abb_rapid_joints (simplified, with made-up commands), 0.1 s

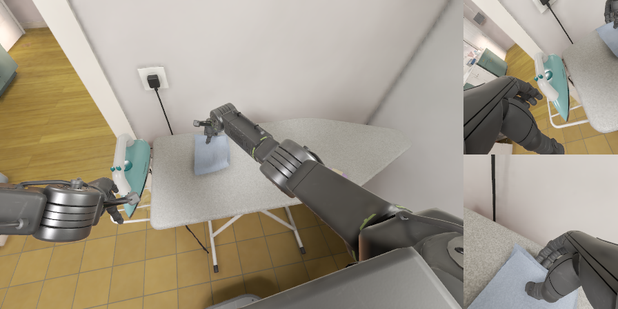R joints 53 3 -38 31 30 -44 33, 697 -98 906, -5 30 -95, 98 -17 -10, 29, tips 13 18 104, 18 60 105, 3 60 105, -10 60 102, -23 61 92. L joints 116 40 -141 139 39 -70 125, 414 170 1062, 0 0 -100, -98 -20 0, 70, tips 12 2 105, 18 -81 105, 3 -80 106, -11 -81 102, -23 -78 90. Torso joints 870. Camera 127 -21 1533, 59 -18 -79, -29 -96 0
T_ROB_R: MoveAbsJ [53.2,3.0,-37.7,30.9,29.9,-43.8,32.9], v10, fine, tool0;
T_ROB_R: g_MoveTo 28.9;
T_ROB_R: Set_thumb [12.6,18.5,104.1];
T_ROB_R: Set_index [17.7,59.7,105.4];
T_ROB_R: Set_middle [3.3,60.1,105.2];
T_ROB_R: Set_ring [-10.5,59.9,101.8];
T_ROB_R: Set_little [-23.0,61.5,91.7];
T_ROB_L: MoveAbsJ [116.2,40.1,-141.3,139.4,38.7,-70.0,125.0], v10, fine, tool0;
T_ROB_L: g_MoveTo 69.6;
T_ROB_L: Set_thumb [12.5,1.7,104.8];
T_ROB_L: Set_index [17.9,-80.8,105.5];
T_ROB_L: Set_middle [3.3,-80.1,105.5];
T_ROB_L: Set_ring [-10.7,-81.3,102.5];
T_ROB_L: Set_little [-22.6,-78.4,90.4];
Set_torso [869.8];

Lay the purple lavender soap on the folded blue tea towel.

T_ROB_R: MoveAbsJ [53.1,3.1,-37.7,31.5,29.7,-44.2,33.2], v30, fine, tool0;
T_ROB_R: g_MoveTo 29.2;
T_ROB_R: Set_thumb [12.8,18.5,104.2];
T_ROB_R: Set_index [17.6,59.6,105.4];
T_ROB_R: Set_middle [3.3,60.6,105.2];
T_ROB_R: Set_ring [-10.4,60.0,101.8];
T_ROB_R: Set_little [-23.8,61.0,91.8];
T_ROB_L: Set_thumb [12.5,1.6,104.9];
T_ROB_L: Set_index [17.8,-80.9,105.4];
T_ROB_L: Set_middle [3.3,-80.3,105.5];
T_ROB_L: Set_ring [-10.6,-81.4,102.4];
T_ROB_L: Set_little [-23.2,-81.1,88.7];
